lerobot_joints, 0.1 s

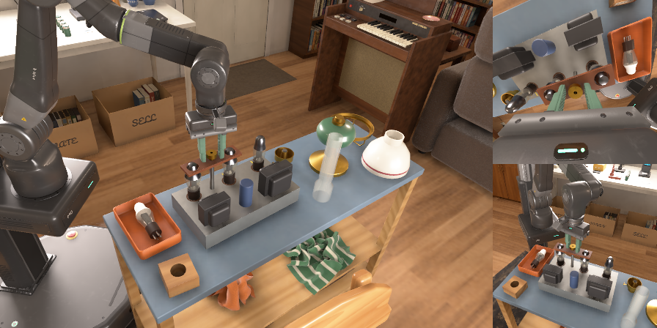R joints -5 32 75 0 74 -115, 580 -23 170, 0 0 -100, -87 -49 0, 36. Torso joints 364. Camera 738 -740 747, -8 77 -64, 99 14 5
{"j1.pos": -4.6, "j2.pos": 31.6, "j3.pos": 74.6, "j4.pos": 0.1, "j5.pos": 73.6, "j6.pos": -114.8, "grip.pos": 32, "t1.pos": 364.0}

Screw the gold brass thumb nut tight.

{"j1.pos": -4.6, "j2.pos": 31.6, "j3.pos": 74.5, "j4.pos": 0.1, "j5.pos": 73.6, "j6.pos": -114.7, "grip.pos": 0, "t1.pos": 364.0}
